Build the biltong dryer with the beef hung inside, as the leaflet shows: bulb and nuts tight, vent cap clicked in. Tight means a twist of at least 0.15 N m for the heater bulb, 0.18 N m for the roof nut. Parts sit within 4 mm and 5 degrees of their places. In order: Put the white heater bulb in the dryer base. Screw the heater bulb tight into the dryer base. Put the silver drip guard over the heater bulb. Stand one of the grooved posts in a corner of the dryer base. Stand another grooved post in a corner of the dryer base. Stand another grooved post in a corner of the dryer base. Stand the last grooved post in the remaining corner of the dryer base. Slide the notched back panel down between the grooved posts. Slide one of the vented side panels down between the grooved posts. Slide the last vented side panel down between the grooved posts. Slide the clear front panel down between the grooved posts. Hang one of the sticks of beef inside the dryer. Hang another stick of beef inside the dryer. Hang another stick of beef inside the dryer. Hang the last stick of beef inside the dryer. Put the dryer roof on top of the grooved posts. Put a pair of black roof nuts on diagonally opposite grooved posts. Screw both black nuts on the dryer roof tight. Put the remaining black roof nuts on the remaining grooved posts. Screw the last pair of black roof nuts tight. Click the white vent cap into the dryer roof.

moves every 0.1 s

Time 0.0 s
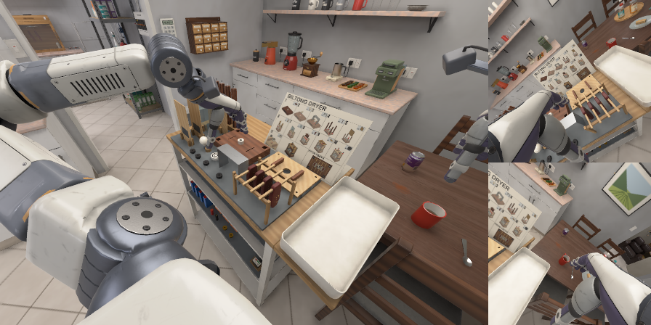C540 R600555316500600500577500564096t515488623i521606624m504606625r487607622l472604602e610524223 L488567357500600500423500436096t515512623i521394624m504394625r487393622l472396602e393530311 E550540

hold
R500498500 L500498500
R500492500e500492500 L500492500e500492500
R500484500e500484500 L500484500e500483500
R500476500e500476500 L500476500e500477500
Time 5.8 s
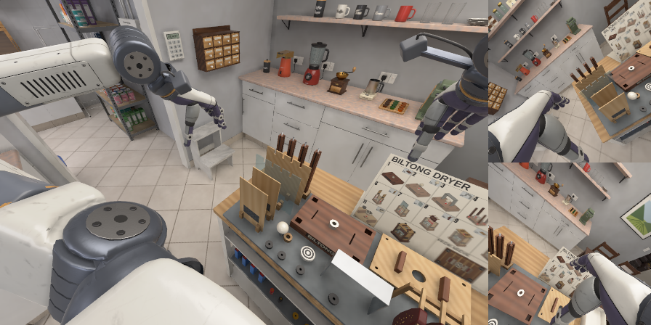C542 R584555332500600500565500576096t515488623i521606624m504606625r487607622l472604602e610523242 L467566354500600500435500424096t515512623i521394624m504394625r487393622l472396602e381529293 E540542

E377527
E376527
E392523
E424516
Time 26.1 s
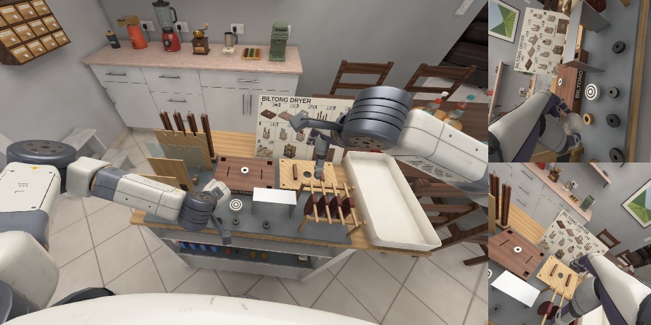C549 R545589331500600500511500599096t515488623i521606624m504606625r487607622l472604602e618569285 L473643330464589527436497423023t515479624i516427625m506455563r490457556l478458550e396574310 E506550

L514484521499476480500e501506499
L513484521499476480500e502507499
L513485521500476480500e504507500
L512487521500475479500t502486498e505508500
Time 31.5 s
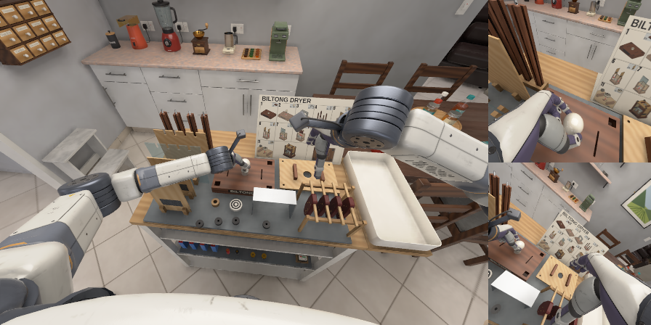C549 R545589331500600500511500599096t515488623i521606624m504606625r487607622l472604602e618569285 L498644371562577515551476417023t517480625i516428625m506455563r490457556l478458550e407596307 E506550

L499500503500523500500
L499500503500523499500
L499500503500521499500
L500500502500519500500
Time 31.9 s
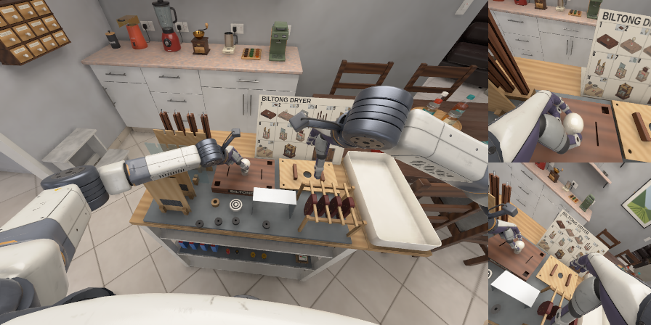C549 R545589331500600500511500599096t515488623i521606624m504606625r487607622l472604602e618569285 L498644372564577496524475406023t517480625i516428625m506455563r490457556l478458550e403590307 E506550

L500500502500514500500
L500500501500508500500t499485497
hold
hold
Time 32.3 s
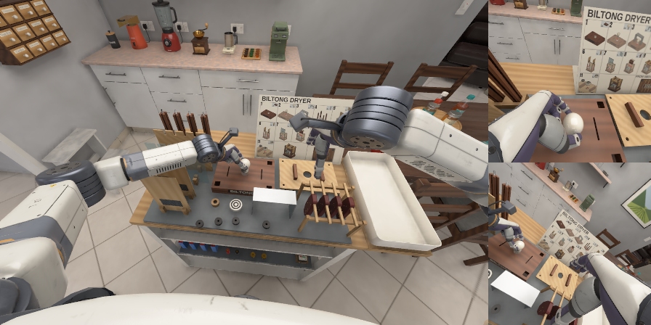C549 R545589331500600500511500599096t515488623i521606624m504606625r487607622l472604602e618569285 L498644372562577488512476404023t517480625i516428625m506455563r490457556l478458550e402588308 E506550

hold
Lt499492498i500507499
Lt500499500i500501500
L499500500499498501500t500502500i500498500
L500500500498495502500t500504500i500496500e503498503
L501500499497490504500t499507500i500494500m500501502r500501502l500501501
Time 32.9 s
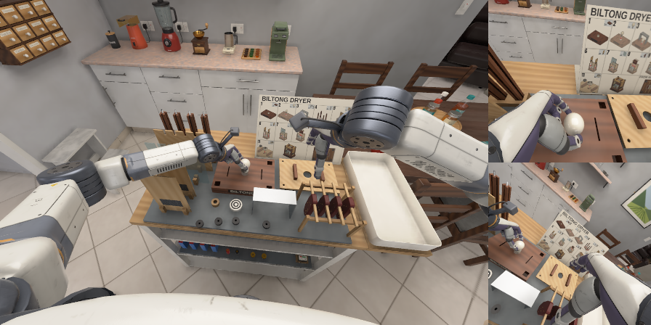C549 R545589331500600500511500599096t515488623i521606624m504606625r487607622l472604602e618569285 L498644372562578490517474405028t517483625i516424625m506455563r490457556l478458550e403588309 E506550

L501499499496486506500m500501506r500502503l500501503
L502499498495482509500t499503499m500502507r500502506l501502506
L502498498494478510500m500501507r500501504l501501504
L503498498493474512500t499499500i499500500m500500505l501502504
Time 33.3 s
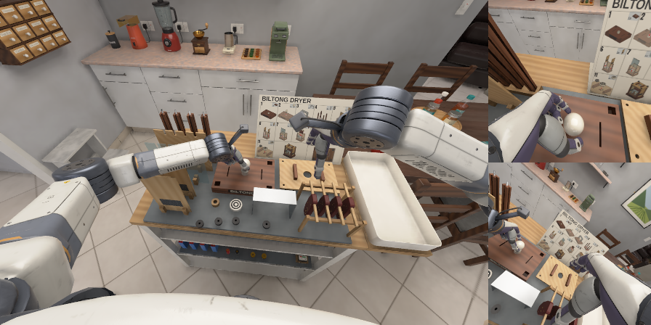C549 R545589331500600500511500599096t515488623i521606624m504606625r487607622l472604602e618569285 L498643372554584499543471414033t516487624i516420625m506457571r490459561l479460556e408589311 E506550

L503499499492471513500r500500502l501502503e537498517
L504499499491470514500m500499502
L504499499490469514500r500500502l500500502
L504499499490468515500m500500501r500500502
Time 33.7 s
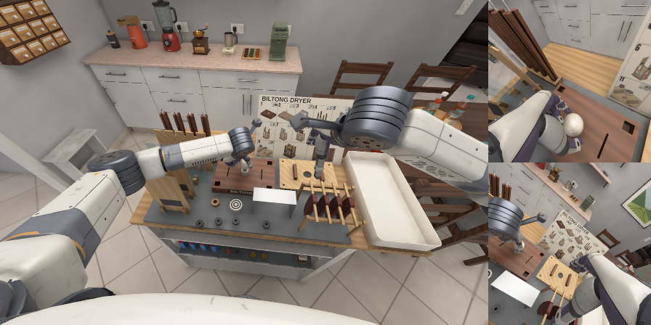C549 R545589331500600500511500599096t515488623i521606624m504606625r487607622l472604602e618569285 L499643371537593507577473442033t515487625i515421625m506456574r490459564l479462559e423588317 E506550

L504499500491468515500r500500502
L504499500491469515500
L504500500491470514500r500501501e555493505
L503500501492472513500r500501501e553490503
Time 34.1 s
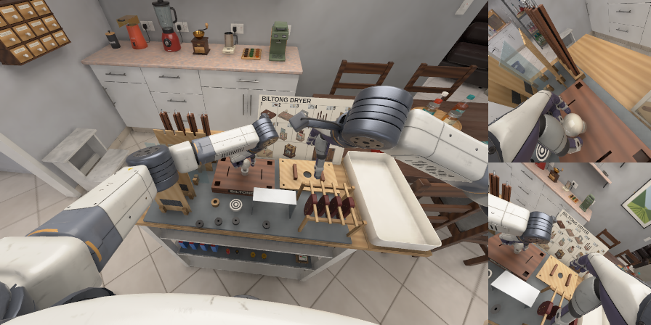C549 R545589331500600500511500599096t515488623i521606624m504606625r487607622l472604602e618569285 L499643372516599507597486481033t515486625i515421625m506456574r490460565l479461559e444587320 E506550

L503500501493475511500
L502500501493478510500e546488498
L502500500494482508500e541485499
L501500501496487506500
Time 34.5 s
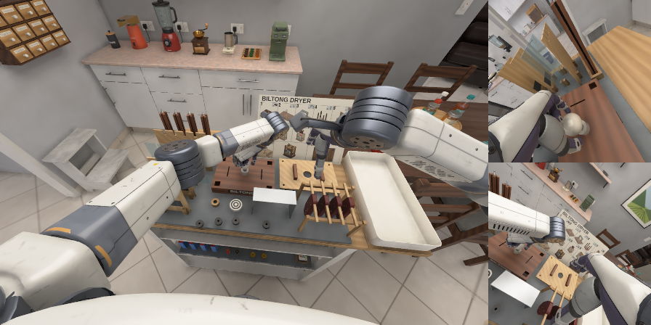C549 R545589331500600500511500599096t515488623i521606624m504606625r487607622l472604602e618569285 L499643372502600501600498509033t515486625i515421625m506456574r490460566l479461559e462583320 E506550

L500499501498492504500
L500500500499496502500
hold
L500500500
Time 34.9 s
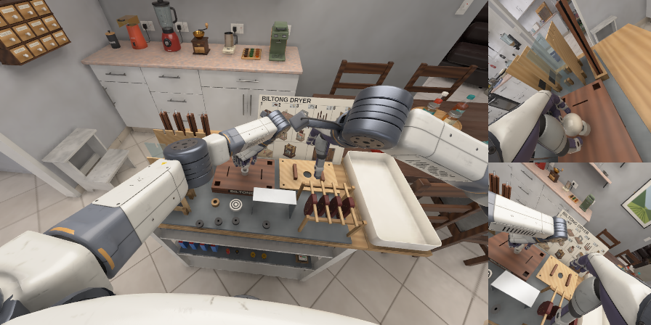C549 R545589331500600500511500599096t515488623i521606624m504606625r487607622l472604602e618569285 L499643372500600499599500515033t515486625i515421625m506456574r490460566l479461559e467581319 E506550

hold
hold
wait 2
L501500500
L502500500
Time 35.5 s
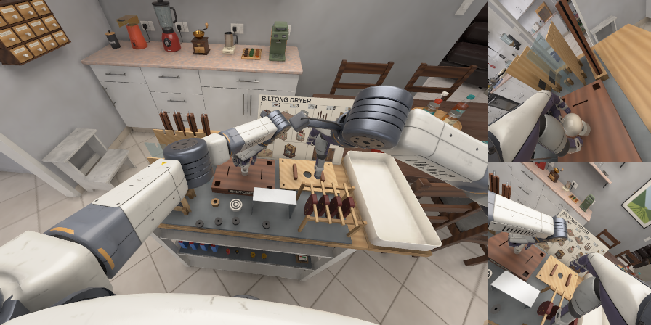C549 R545589331500600500511500599096t515488623i521606624m504606625r487607622l472604602e618569285 L499643372500600499599500515033t515486625i515421625m506456574r490460566l479461559e467581319 E506550

hold
hold
hold
Lt500495500i500505500
hold
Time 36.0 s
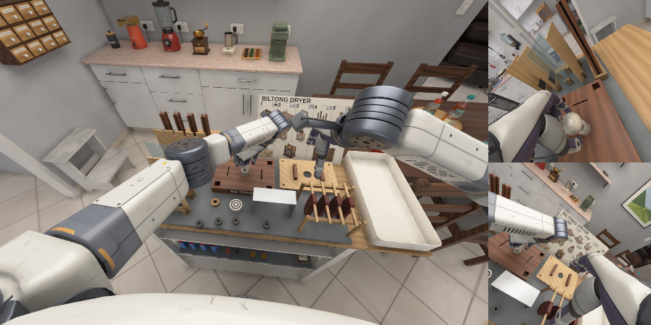C549 R545589331500600500511500599096t515488623i521606624m504606625r487607622l472604602e618569285 L500643372500600499599500515033t515486625i515421625m506456574r490460566l479461559e468580319 E506550

Lt500495500i500505500
Lt500495500i500499500
Lt500495500
L500500500t500499500i501502500
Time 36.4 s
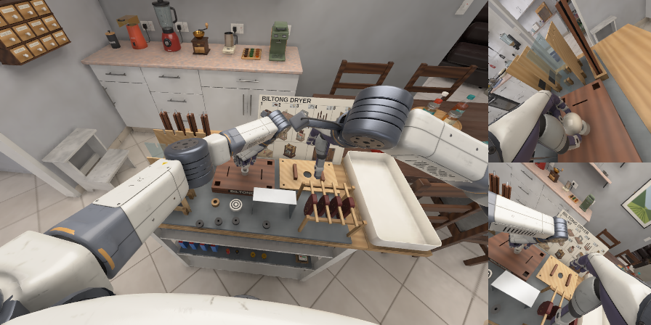C549 R545589331500600500511500599096t515488623i521606624m504606625r487607622l472604602e618569285 L500643372500600499599500515026t515481625i515423625m506457574r490460566l479461559e468580319 E506550

Lt500494498i501509499m500500498r500500499l500499499
Lt500488497i501514498m500500497r500500497l501500497
Lt501486497i501514498m500500497l501500497
Lt501485497i501514497m500500497r500500497l501499497
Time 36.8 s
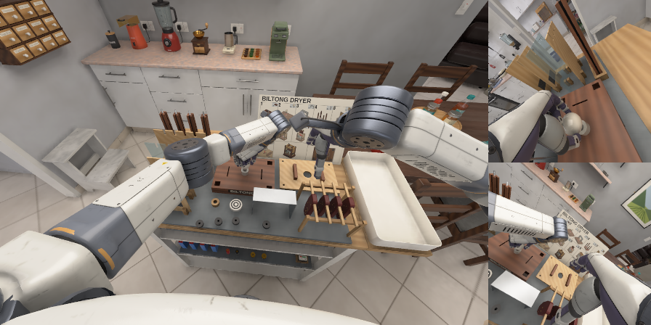C549 R545589331500600500511500599096t515488623i521606624m504606625r487607622l472604602e618569285 L500643372500600499599500515024t515480624i515426625m506457571r490460563l479461556e468581319 E506550

Lm500500497r500500497l501500498
Lm500500497r500500497l500500498
Lm500500497r500500497l500500498
hold
L500499500500506500500i502513498m500500497r500499497l500499498e493495504
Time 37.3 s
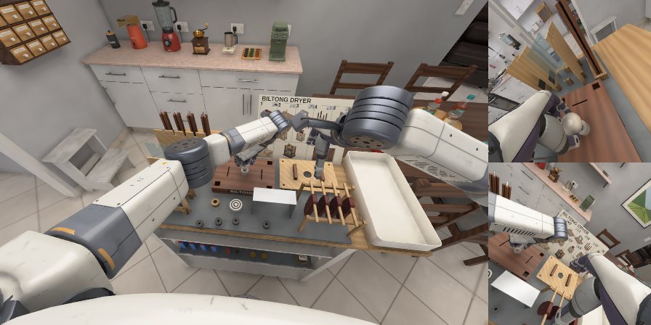C549 R545589331500600500511500599096t515488623i521606624m504606625r487607622l472604602e618569285 L500643372500600499599500514023t515480624i515426625m506456567r490460559l479460553e468581319 E506550

L500499500500516500500
L500499500500532500500i502514498m500500497l500499498e467494510
L500500500500547500500m500499498r499499499
L499500500500557499500e445490511
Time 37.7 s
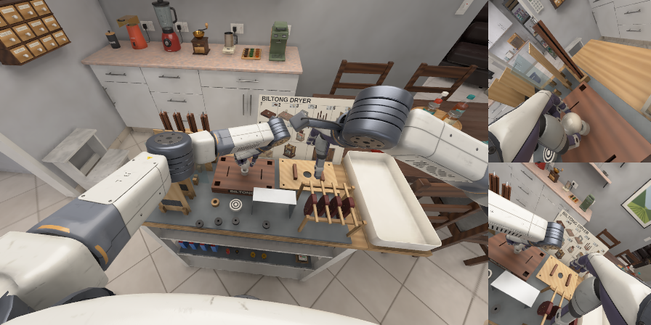C549 R545589331500600500511500599096t515488623i521606624m504606625r487607622l472604602e618569285 L500643372499600500595501468023t515479624i515425625m506456564r490459557l478459551e457579322 E506550

L499500500500561499500
L499500500500562499500t501487497m500499499r500499499l500499500
L499500501500562500500
L500500501500562500500
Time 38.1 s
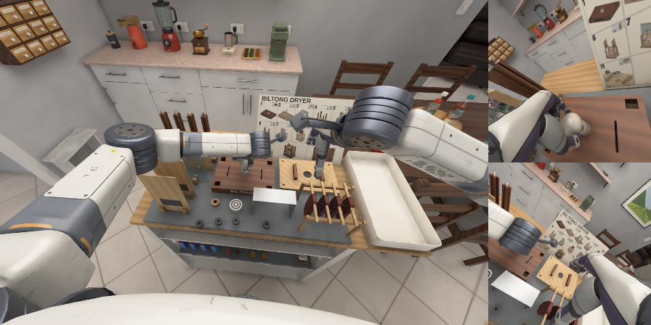C549 R545589331500600500511500599096t515488623i521606624m504606625r487607622l472604602e618569285 L500644372499600500541500409025t516480624i515426625m506455563r490458556l478458551e436574325 E506550

L500499501500562499500e448484495
L500500500499562499500
L500500500499563499500e460481493
L500500500500556499500t500485497r500499499
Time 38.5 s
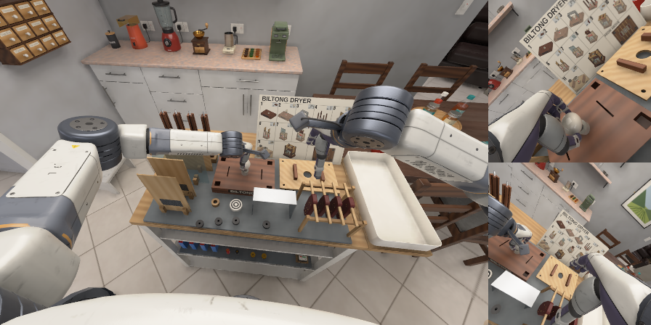C549 R545589331500600500511500599096t515488623i521606624m504606625r487607622l472604602e618569285 L500644371498600499461499408024t516480624i515426625m506455563r490458556l478458551e418568322 E506550

L500499501500545498500
L500499501499536498500e493482500
L500499501499533499500
L500499501500531499500
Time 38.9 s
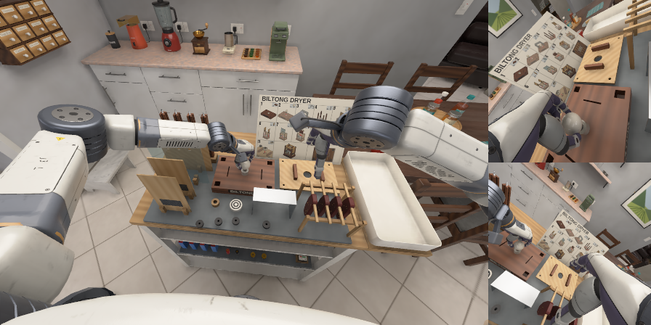C549 R545589331500600500511500599096t515488623i521606624m504606625r487607622l472604602e618569285 L499644371499600499421499438024t516480624i515426625m506455563r490457556l478458551e414562322 E506550

L500499501500530499500
L500499501500530500500
L500499501500530500500e501531495
L501499501500533500500e507540494
